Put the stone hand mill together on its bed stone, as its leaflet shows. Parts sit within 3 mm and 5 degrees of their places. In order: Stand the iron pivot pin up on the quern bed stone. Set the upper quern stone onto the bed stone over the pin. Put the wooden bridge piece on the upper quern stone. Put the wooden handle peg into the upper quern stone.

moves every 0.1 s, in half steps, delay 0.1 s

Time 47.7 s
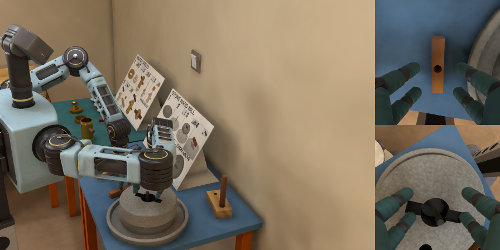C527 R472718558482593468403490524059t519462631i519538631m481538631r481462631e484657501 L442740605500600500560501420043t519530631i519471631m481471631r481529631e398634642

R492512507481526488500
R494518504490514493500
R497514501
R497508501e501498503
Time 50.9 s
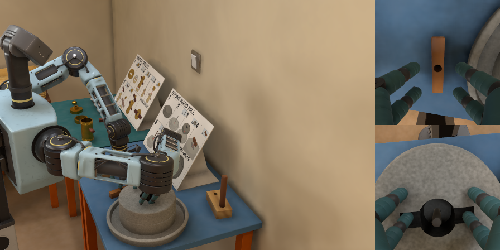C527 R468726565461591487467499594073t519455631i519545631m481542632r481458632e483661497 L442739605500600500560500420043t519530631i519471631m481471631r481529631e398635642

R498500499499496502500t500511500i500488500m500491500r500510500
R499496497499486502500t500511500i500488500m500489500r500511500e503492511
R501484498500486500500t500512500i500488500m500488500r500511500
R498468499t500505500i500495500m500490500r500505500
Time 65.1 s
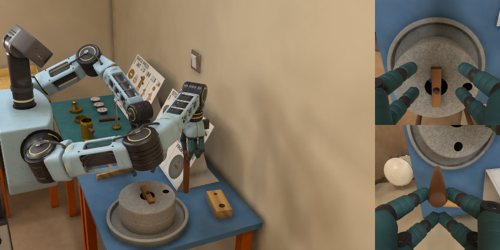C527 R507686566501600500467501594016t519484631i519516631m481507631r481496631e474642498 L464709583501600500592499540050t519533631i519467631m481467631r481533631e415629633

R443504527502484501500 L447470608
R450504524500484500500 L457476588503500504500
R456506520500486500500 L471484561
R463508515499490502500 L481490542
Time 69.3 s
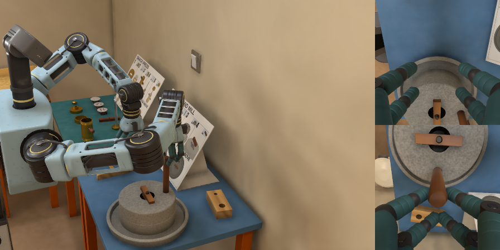C527 R492697575500600500454500589016t519484631i519516631m481507631r481496631e475646500 L454703605500600501592500540050t519533631i519467631m481467631r481533631e400624652

R497512501
R496512498
R496512498
R496510498
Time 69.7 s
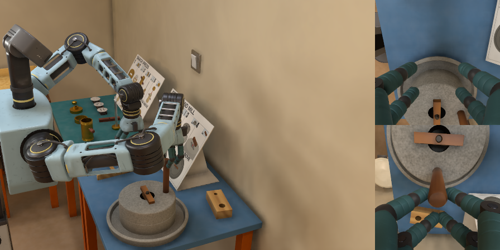C527 R491699575500600500454499589016t519484631i519516631m481507631r481496631e475647500 L454703605500600501592500540050t519533631i519467631m481467631r481533631e400624652

hold
R498500499501500498500
hold
hold
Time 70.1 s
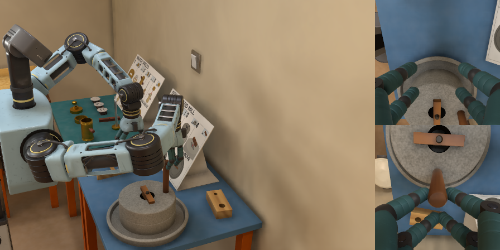C527 R491700575500600501454499589016t519484631i519516630m481507631r481496631e475648499 L454703605500600501592500540050t519533631i519467631m481467631r481533631e400624652

Rt500508497i500484493m500486493r500515492
R498498499t500504499i500493498m500494497r500507497
R497496501t500499500i500501500m500501500r500499500
Rt500498500i500503500m500503500r500497500
R497496501t500496500i500504500m500504500r500495500
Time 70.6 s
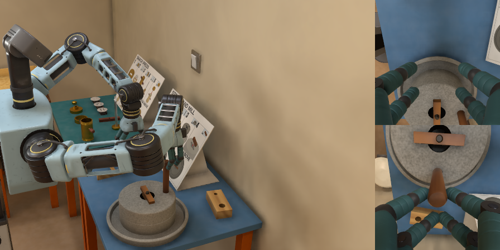C527 R491700575500600501454499589020t519482631i519518631m481509631r481494631e475648499 L454703605500600501592500540050t519533631i519467631m481467631r481533631e400624652

R498494499t500487500i500513500m500517500r500480500
R498488499t500477500i500523500m500528500r500469500
R498478499t500484500i500517500
R496458498i500509500
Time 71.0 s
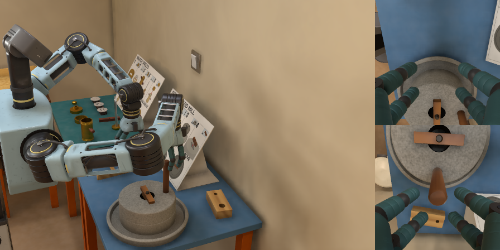C527 R491698575500600501454499589056t519463631i519536631m481531632r481470632e475647499 L454703605500600501592500540050t519533631i519467631m481467631r481533631e400624652

R498442495
R500442478
R504454457
R511472427r500499500
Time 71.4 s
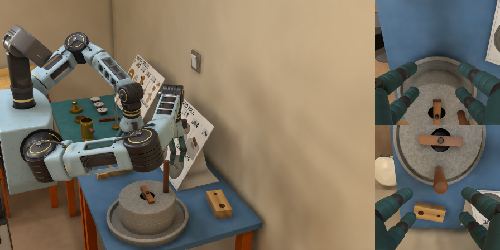C527 R492689572500600501454499589059t519462631i519538631m481538631r481463631e474644497 L454703605500600500592500540050t519533631i519467631m481467631r481533631e400624652

R517488401
R519496388e477508409
R518500390e472508414 Le500496496
R515500404
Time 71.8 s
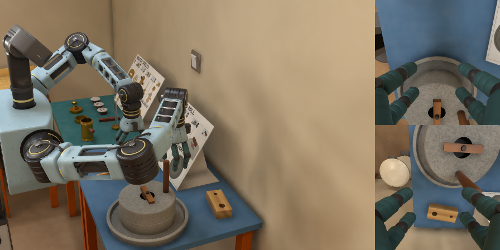C527 R495688554500600502454499589059t519462631i519538631m481538631r481462631e471645482 L454703604500600501592500540050t519533631i519467631m481467631r481533631e400624652

R512500423
R508500446
R504498466
R500498482
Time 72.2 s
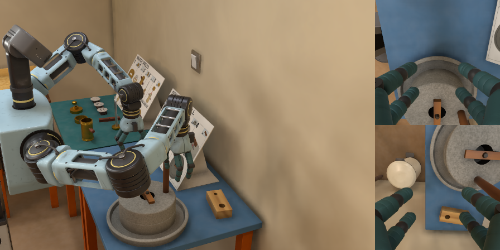C527 R498688543500600501454499589059t519462631i519538631m481538631r481462631e467647473 L454703604500600501592500540050t519533631i519467631m481467631r481533631e399624652

hold
hold
hold
hold
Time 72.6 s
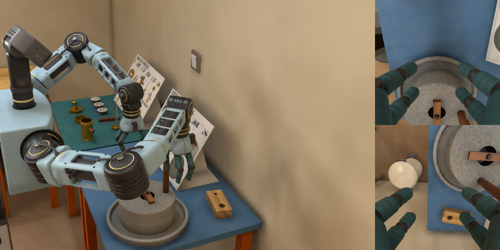C527 R498688542500600501454499589059t519462631i519538631m481538631r481462631e467647473 L454703605500600501592500540050t519533631i519467631m481467631r481533631e399624652

hold
hold
hold
hold
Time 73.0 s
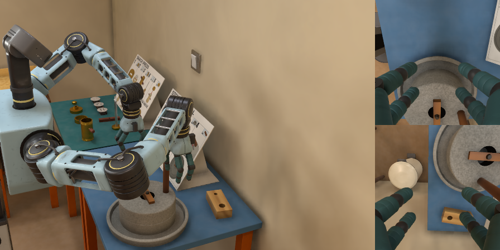C527 R498688542500600501454499589059t519462631i519538631m481538631r481462631e467647473 L454703604500600501592500540050t519533631i519467631m481467631r481533631e399624652

hold
hold
hold
hold
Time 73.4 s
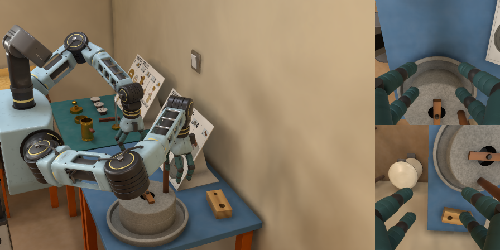C527 R498688542500600501454499589059t519462631i519538631m481538631r481462631e467647473 L454703604500600501592500540050t519533631i519467631m481467631r481533631e399624652

done
